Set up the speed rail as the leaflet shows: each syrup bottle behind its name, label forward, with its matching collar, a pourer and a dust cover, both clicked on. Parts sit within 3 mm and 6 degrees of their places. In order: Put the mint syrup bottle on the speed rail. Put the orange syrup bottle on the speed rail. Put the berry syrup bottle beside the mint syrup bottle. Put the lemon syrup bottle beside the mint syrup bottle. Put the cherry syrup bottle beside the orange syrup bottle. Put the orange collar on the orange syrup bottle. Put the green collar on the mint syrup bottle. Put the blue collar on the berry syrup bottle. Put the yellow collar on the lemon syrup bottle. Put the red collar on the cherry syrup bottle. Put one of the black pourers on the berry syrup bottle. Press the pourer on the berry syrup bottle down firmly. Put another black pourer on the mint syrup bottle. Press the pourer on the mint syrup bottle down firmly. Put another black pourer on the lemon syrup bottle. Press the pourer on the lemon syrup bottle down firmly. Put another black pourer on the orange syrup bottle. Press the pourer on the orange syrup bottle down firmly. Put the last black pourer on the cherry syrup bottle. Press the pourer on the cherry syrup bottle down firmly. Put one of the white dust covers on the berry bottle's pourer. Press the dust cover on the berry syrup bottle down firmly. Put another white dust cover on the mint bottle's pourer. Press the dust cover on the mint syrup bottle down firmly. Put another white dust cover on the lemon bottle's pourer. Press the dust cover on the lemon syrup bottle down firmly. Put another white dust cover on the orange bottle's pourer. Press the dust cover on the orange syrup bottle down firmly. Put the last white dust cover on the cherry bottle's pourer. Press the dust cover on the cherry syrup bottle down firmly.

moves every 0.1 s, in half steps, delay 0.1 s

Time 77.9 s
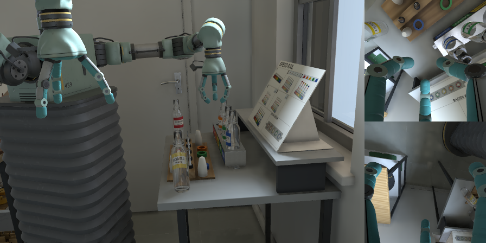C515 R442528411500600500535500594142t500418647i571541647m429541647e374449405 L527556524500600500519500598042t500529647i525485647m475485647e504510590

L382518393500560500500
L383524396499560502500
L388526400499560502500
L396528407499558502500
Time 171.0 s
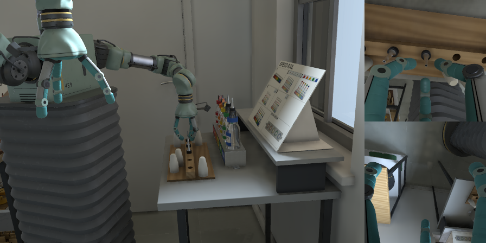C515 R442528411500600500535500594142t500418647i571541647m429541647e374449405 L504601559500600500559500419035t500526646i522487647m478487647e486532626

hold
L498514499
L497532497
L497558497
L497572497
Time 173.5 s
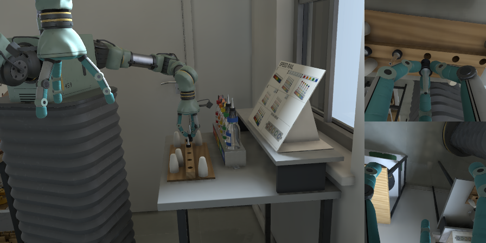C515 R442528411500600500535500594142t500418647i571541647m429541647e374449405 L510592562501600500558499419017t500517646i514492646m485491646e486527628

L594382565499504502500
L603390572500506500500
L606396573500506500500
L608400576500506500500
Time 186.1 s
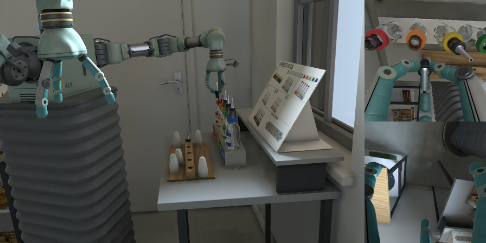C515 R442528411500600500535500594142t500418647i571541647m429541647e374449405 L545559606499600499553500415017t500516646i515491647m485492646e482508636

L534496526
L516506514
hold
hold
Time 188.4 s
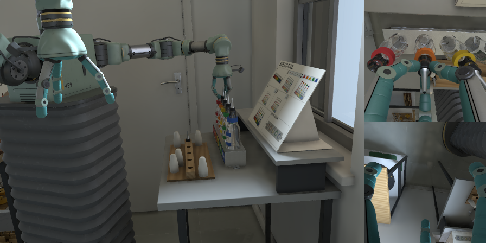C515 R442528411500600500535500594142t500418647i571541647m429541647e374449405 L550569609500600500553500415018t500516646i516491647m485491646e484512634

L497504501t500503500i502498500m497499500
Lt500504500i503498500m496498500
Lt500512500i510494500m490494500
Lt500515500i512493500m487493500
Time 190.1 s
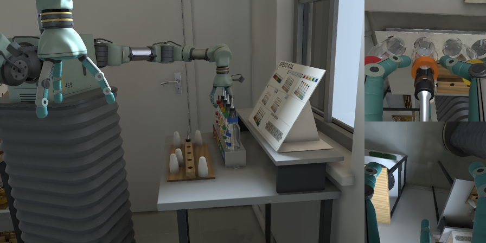C515 R442528411500600500535500594142t500418647i571541647m429541647e374449405 L550582609500600500553500415054t500535647i530482647m470483646e484518633

L494534500
hold
hold
hold
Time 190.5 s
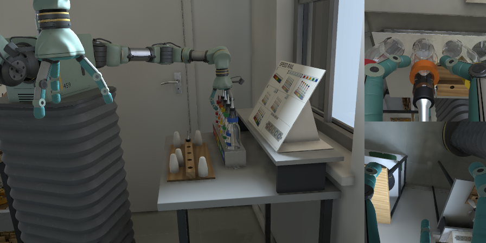C515 R441528410500600500535499594142t500418647i571541647m429541647e374449405 L550583609501600499553499415054t500535647i530482647m470483646e484518633

hold
hold
L494514504
L494492504
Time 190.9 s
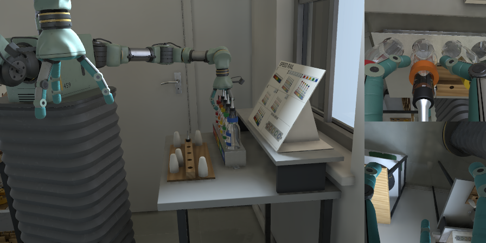C515 R441528410500600500535500594142t500418647i571541647m429541647e374449405 L550583609501600499553498415054t500535647i530482647m470483646e484518633

L494454504
L493416502t500496500i496503500m503502500
L480382497t500495500i495503500m508505500
L459376491501496498500t500495500i495503500m504502500
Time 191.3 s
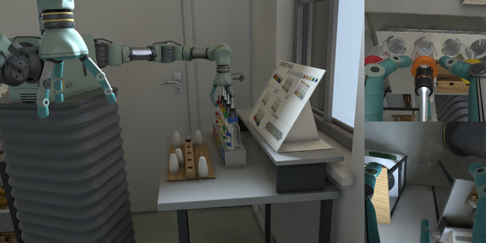C515 R443528411500600500535500594142t500418647i571541647m429541647e374449405 L550574609500600500553500415047t500532647i527484647m472484646e483514634

L432410484500494500500t500495500i495503500m504502500
L411458477500492500500t500499500i498501499
L392518470500490500500t500496499i494504498m506504499
L380562469500490500500t500498500i498501500m502501500
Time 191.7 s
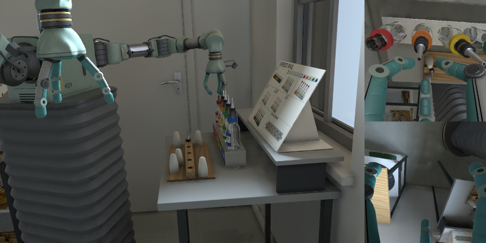C515 R441528411500600500535500594142t500418647i571541647m429541647e374449405 L538564606501600500556500417037t500528646i523487646m477487646e477510641

L374592467499490502500t500496499i496502499m503502499
L374606467499490502500t500499501i501499501m499500501
L378612468499490502500
L386614469499490502500
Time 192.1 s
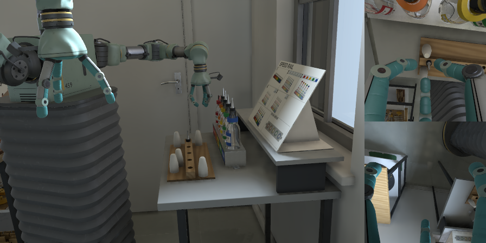C515 R442528411500600500535500594142t500418647i571541647m429541647e374449405 L519580601500600500560500420034t500525647i521488646m478488647e468515649

L403604474497490501500
L423592479498492499500
L447574487
L469558492
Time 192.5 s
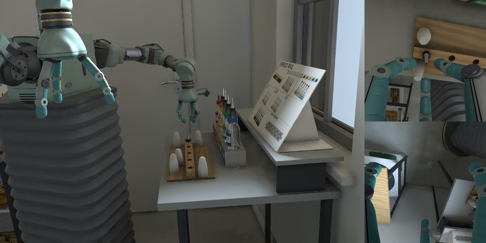C515 R442528411500600500535500594142t500418647i571541647m429541647e374449405 L506596597500600500564500423035t500525647i522487647m478488647e464518651

L485536495
hold
hold
hold
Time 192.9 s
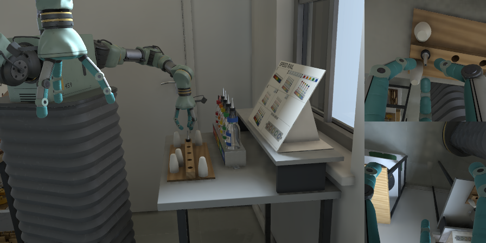C515 R442528411500600500535500594142t500418647i571541647m429541647e374449405 L504601597500600500564500423035t500525647i522487647m478488647e464520651

hold
L498514499
L498534499
L498560499
L498574499
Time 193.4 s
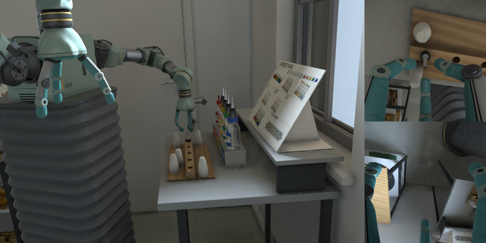C515 R442528411500600500535500594142t500418647i571541647m429541647e374449405 L504605597500600500564500423035t500525647i522487647m478488647e465521650

L498570499
L496558501t500494500i496502500m505502500
L496534501i496503500
L496516501500500500500t500494500i495503500m506503500
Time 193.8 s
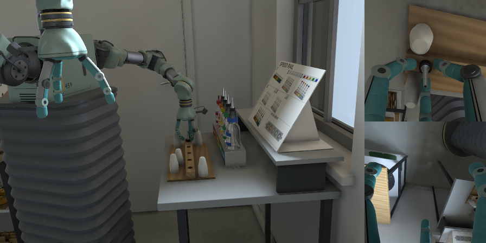C515 R442528411500600500535500594142t500418647i571541647m429541647e374449405 L504615597500600500564500423028t500521647i519489647m481489647e467525648

L498504499t500494500i495503500m505503500
Lt500494500i495503500m505503500
L497500501t500494499i495503499m506503499
Lt500496497i495503497m506504496
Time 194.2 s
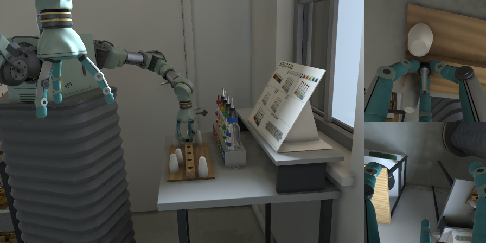C515 R442528411500600500535500594142t500418647i571541647m429541647e374449405 L504615596500600500564500423020t500516648i516491648m484490648e467526648

Lt500492495i490506494m511507493
L499498502t500489494i485508492m515509491
L499482502i486507493
L499462502i487507493
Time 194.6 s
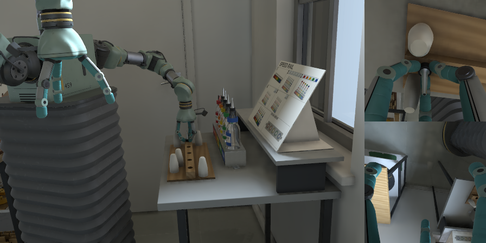C515 R442528411500600500535500594142t500418647i571541647m429541647e374449405 L504615597500600500564500423017t500516646i515491646m485492646e467526648

L501428503
L506400506
L523376520
L541364535
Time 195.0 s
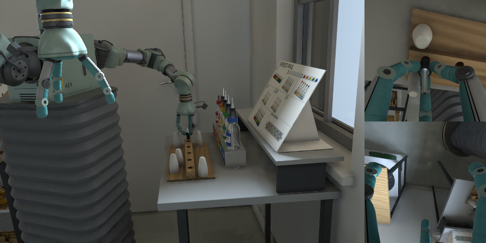C515 R442528411500600500535500594142t500418647i571541647m429541647e374449405 L506603598500600500564500423017t500516646i515491646m485492646e465521650

L565364551
L582372565
L594384573e515470494
L600392580
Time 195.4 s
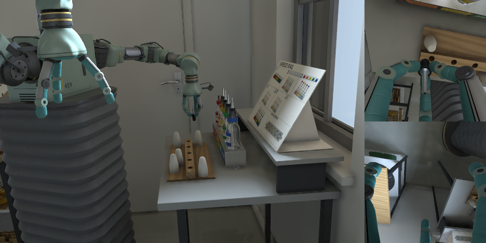C515 R442528411500600500535500594142t500418647i571541647m429541647e374449405 L517583607500600500564500423017t500516646i515491646m485492646e463515652

L604396581
L605402583
L604408581
L598414579
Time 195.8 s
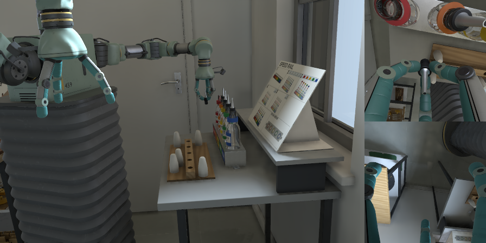C515 R442528411500600500535500594142t500418647i571541647m429541647e374449405 L534568619500600499564500423017t500516646i515491646m485492646e469511648

L589428569
L575444561
L553472543
L533494528
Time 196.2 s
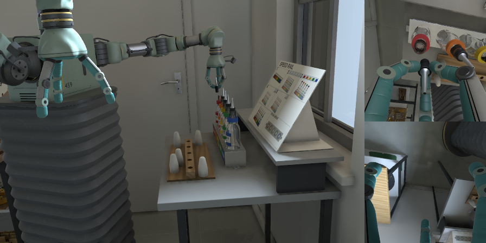C515 R442528411500600500535500594142t500418647i571541647m429541647e374449405 L547558629499600499564500423017t500516646i515491646m485492646e478508640

L515506513
L504506506
hold
hold
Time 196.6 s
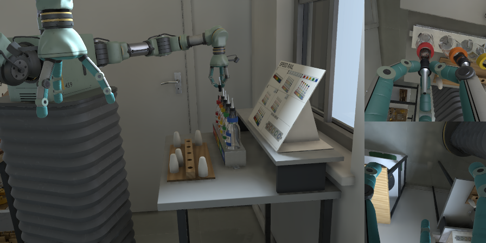C515 R442528411500600500535500594142t500418647i571541647m429541647e374449405 L549560631500600500564500423017t500516646i515491646m485492646e479508639

hold
L498510499
L499524497
L499534497
L496538499
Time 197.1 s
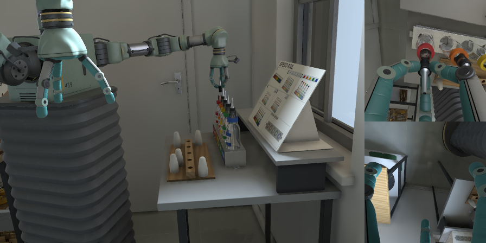C515 R442528411500600500535500594142t500418647i571541647m429541647e374449405 L550563631500600500564500423017t500516646i515491646m485492646e479509639

L496538499
L496538499
L498528499
hold
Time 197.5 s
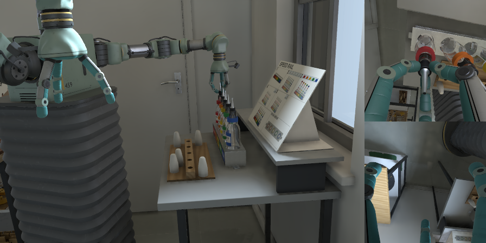C515 R442528411500600500535500594142t500418647i571541647m429541647e374449405 L550568631500600500564500423017t500516646i515491646m485492646e479512639

hold
hold
Lt500492497i491506495m511505495
Lt500497499i497502499m504502499
